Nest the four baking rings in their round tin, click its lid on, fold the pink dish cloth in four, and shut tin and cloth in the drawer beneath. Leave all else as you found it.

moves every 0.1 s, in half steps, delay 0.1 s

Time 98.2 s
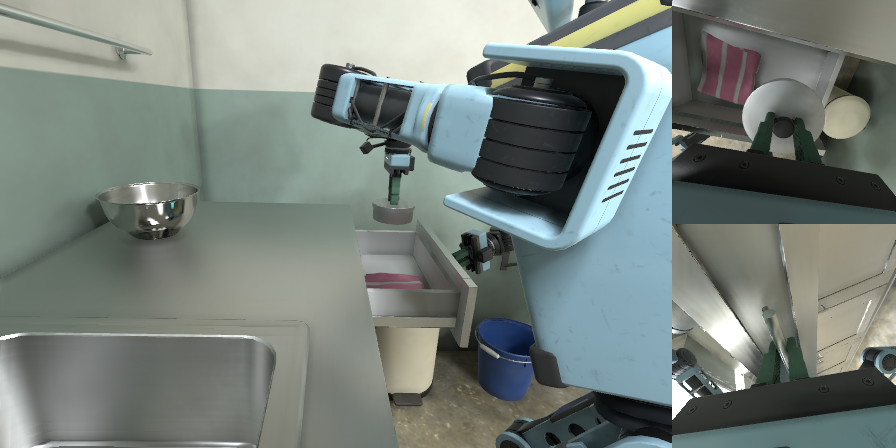C519 R576599469413524457526597500012e693555480 L541564483500600500500500600026e503498416

L499588498e504546507
L498590497e506550506
L499576498e507544505
L499562498e509536504
L501546497e506528503
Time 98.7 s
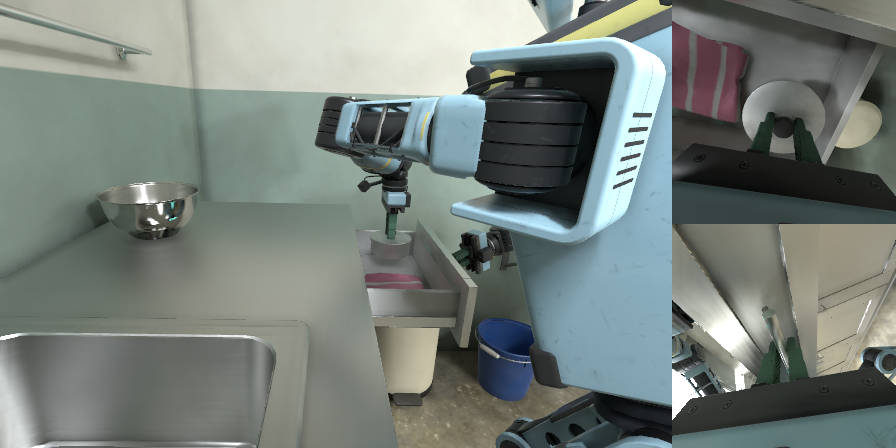C519 R576599469413524457526597500012e693555480 L540587483500600500500500600026e505511418

L502530499e506518503
L499526498e504516502
L500520500e505512501
L501514497e503508501
hold
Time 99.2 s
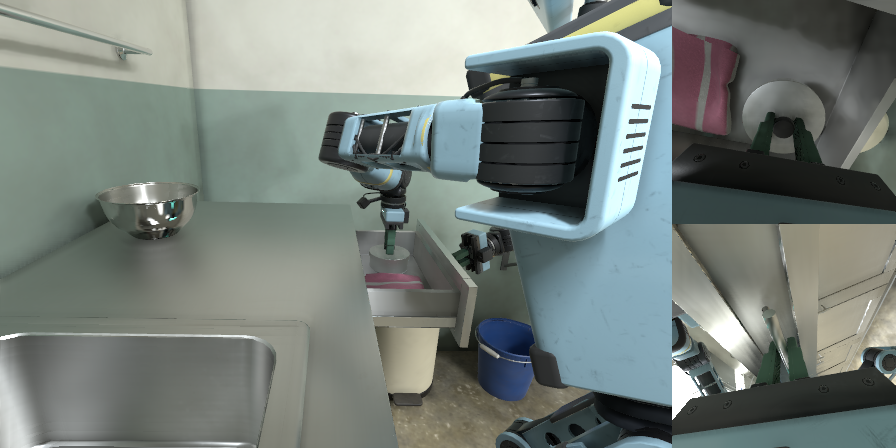C519 R576599469413524457526597500012e693555480 L541597483500600500500500600026e507516418

hold
L501502497
L501500497500500500524
L501498497
hold
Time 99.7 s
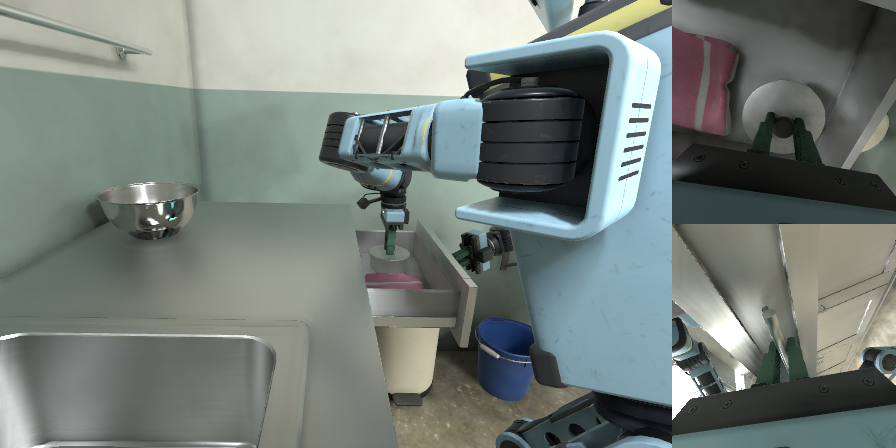C519 R576599469413524457526597500012e693555480 L541597483500600500500500600033e507516418

L500498500
hold
L500496500
L500490500
L500474500
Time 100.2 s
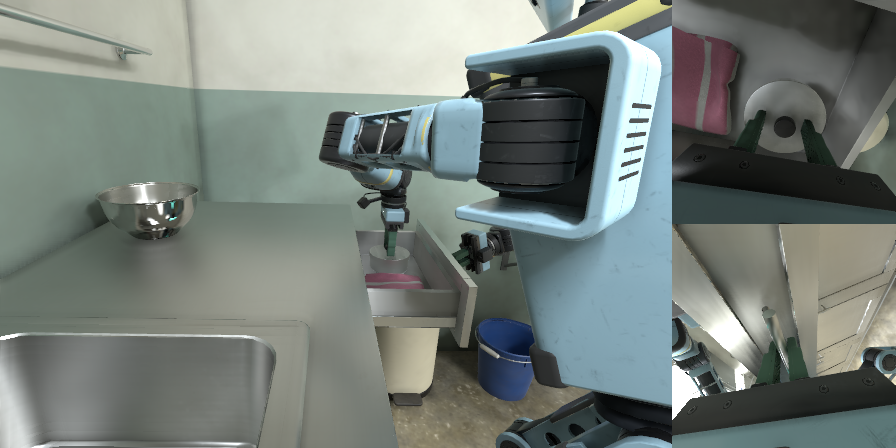C519 R576599469413524457526597500012e693555480 L541596483500600500500500600050e506516418

L499454498
L496434498
L491424496
L479418496e481450488
L466418494e478448483
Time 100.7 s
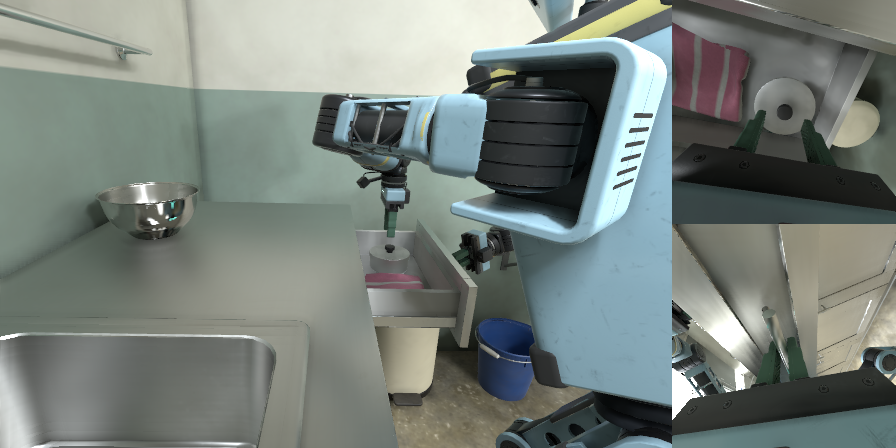C519 R576599469413523457526597500012e693555480 L539581482500600500500500600050e503509417

L456418491e474452476
L449422488
L455434489
L467454491
L484474496
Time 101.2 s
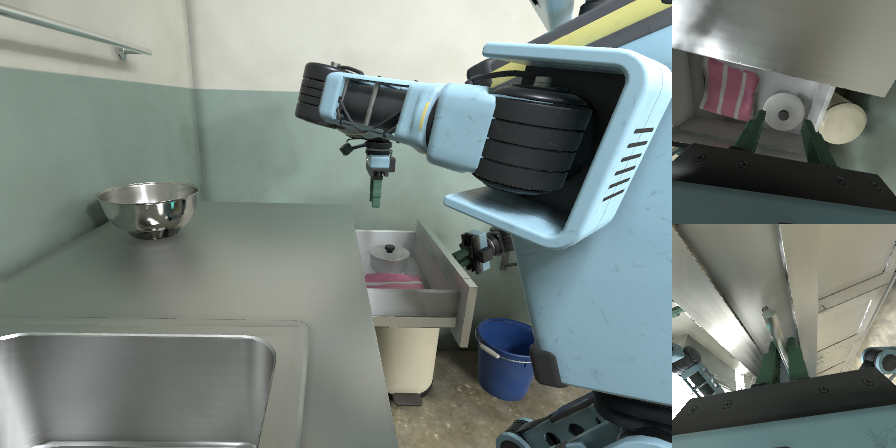C519 R576599469413523457526597500012e693555480 L527561480500600500500500600050e497497410

hold
L500500500
hold
R494498494
R474498495
R449498495
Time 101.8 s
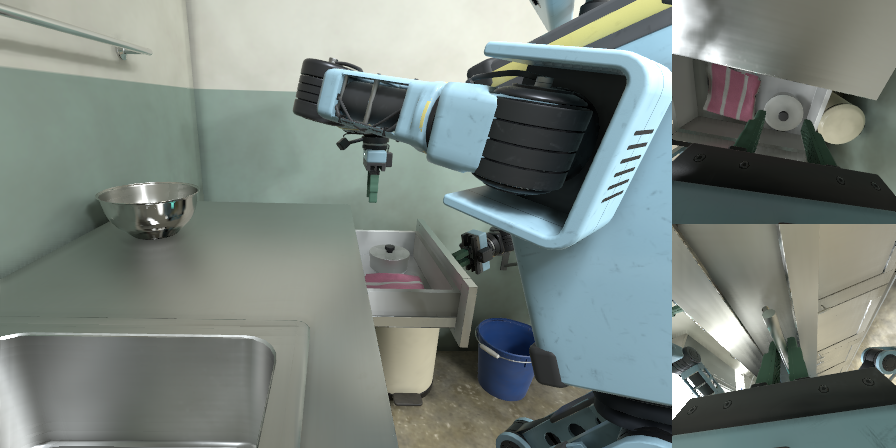C519 R575599469413523457526597500012e693555480 L526559480500600500500500600050e496495409

R421498495
R406498494
R400500496e416530523
R403500496
R403500496
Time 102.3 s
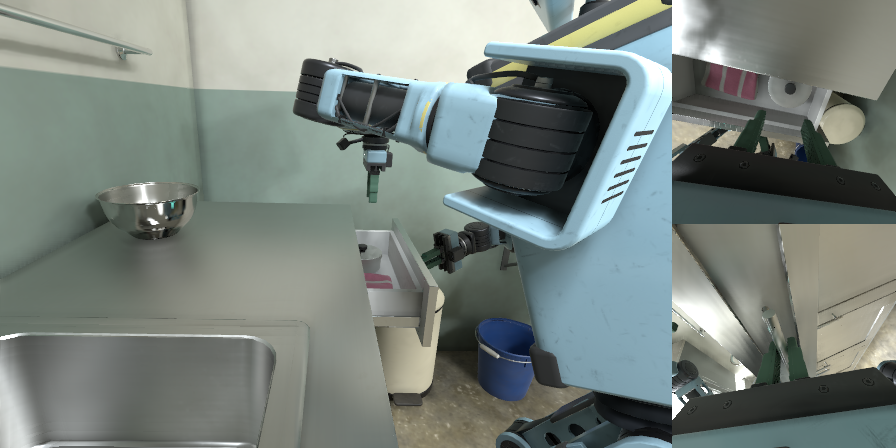C519 R554599468413523456526597500012e677562484 L526559480500600500500500600050e496496409

R404500498
R404500498
R407500499
R407500499
R412500500e415502496
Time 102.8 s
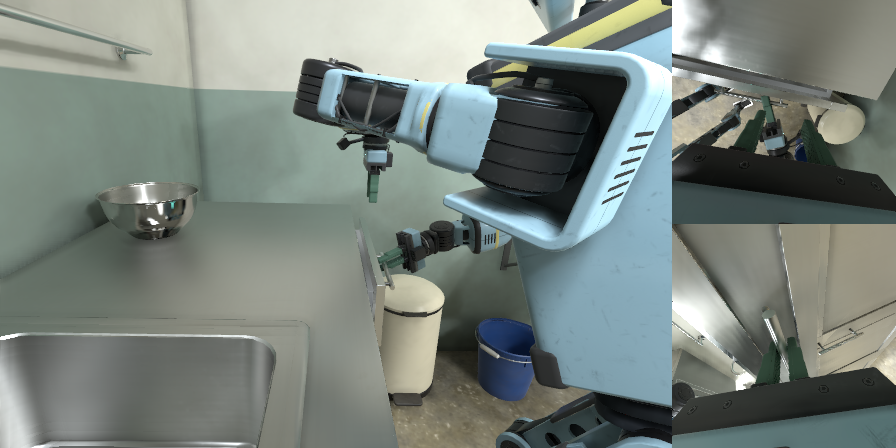C519 R528599468413523456526597500012e653567487 L526559480500600500500500600050e496496409

R431500501
R453500502
R465500504
R470500504
R470500504
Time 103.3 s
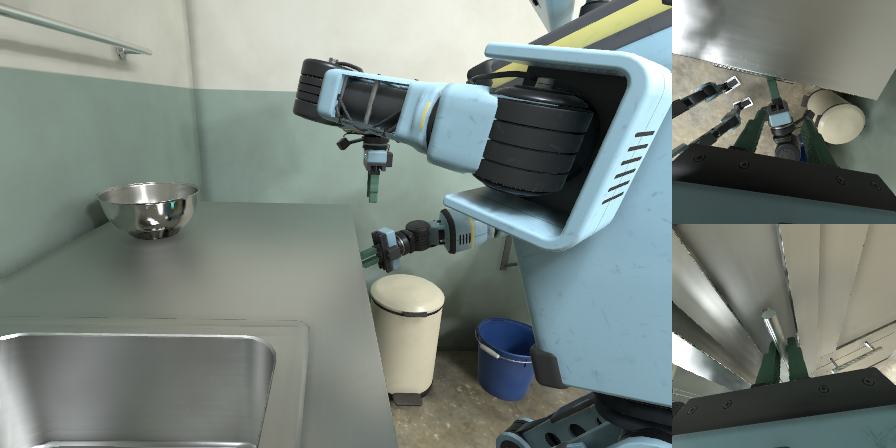C519 R513599468414523455526597500012e636568485 L526559480500600500500500600050e496496409

R471500503
R486500504
R493500504500502500500
hold
hold
R496500505500502500533
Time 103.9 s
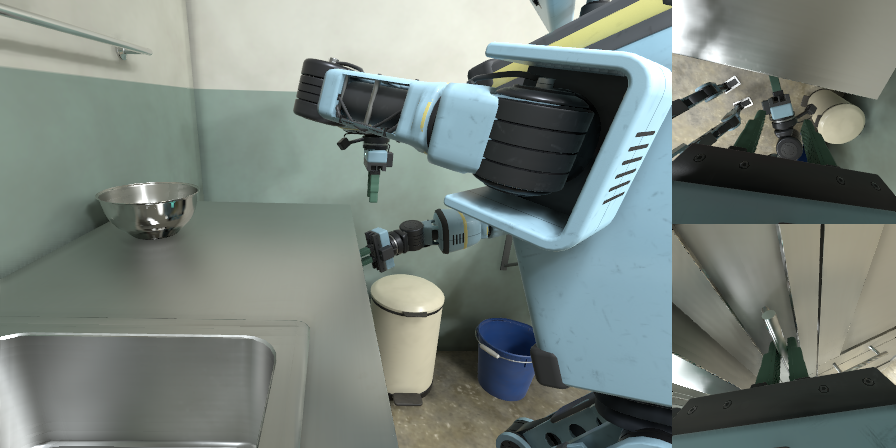C519 R509599467414523455526597500012e631568484 L526559480500600500500500600050e496496409

hold
R499500503
R507500500
R521500500
R535500500
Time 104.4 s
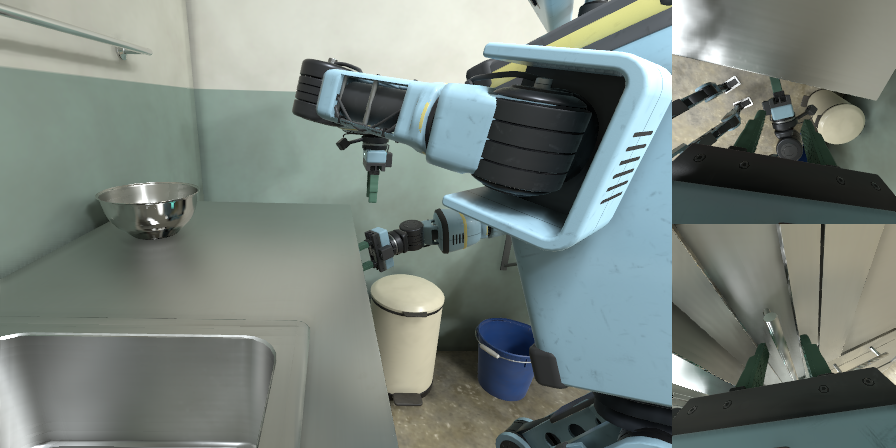C519 R510599468413523456526597500045e631568484 L526559480500600500500500600050e496496409

R547498501
R554496501
R563486500
R567480500
R557478502e558480520
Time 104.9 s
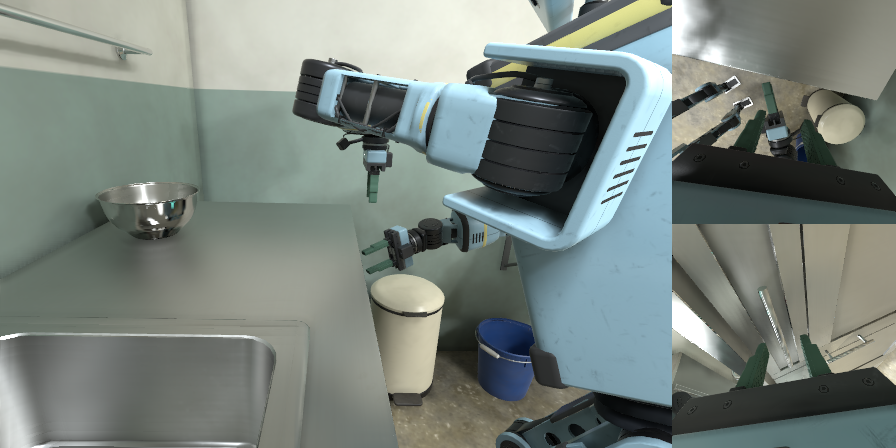C519 R524597468413524456526597500045e645567487 L526559480500600500500500600050e496496409

R542482501e543482514
R522490499e523492507
Re507498500
hold
hold
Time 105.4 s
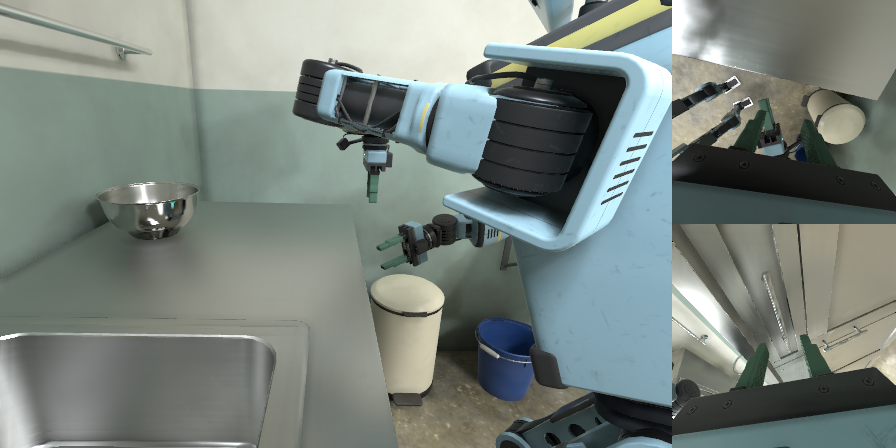C519 R532594468413523456526597500045e655564490 L526559480500600500500500600050e496496409

hold
R501500502
hold
hold
hold
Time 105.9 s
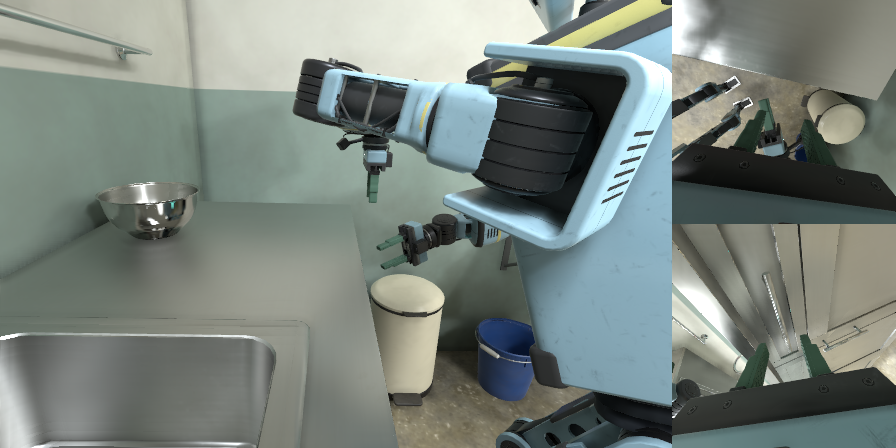C519 R532594468413523456526597500045e655564490 L526559480500600500500500600050e496496409

hold
hold
hold
hold
hold
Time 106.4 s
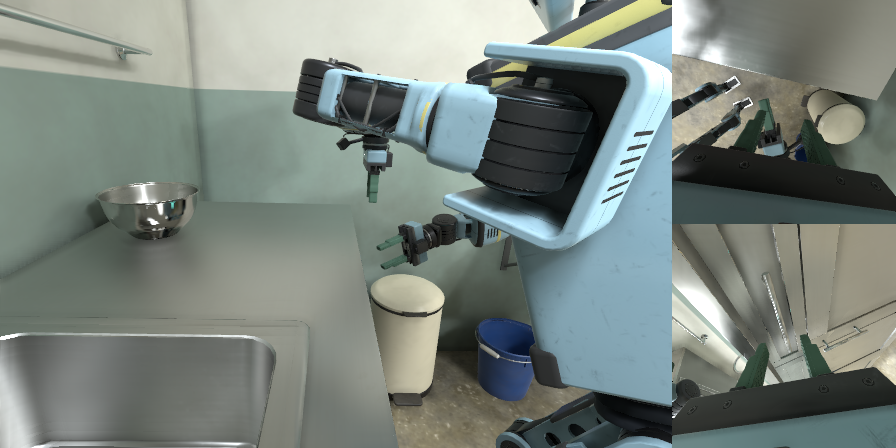C519 R532594468413523456526597500045e655564490 L526559480500600500500500600050e496496409

done
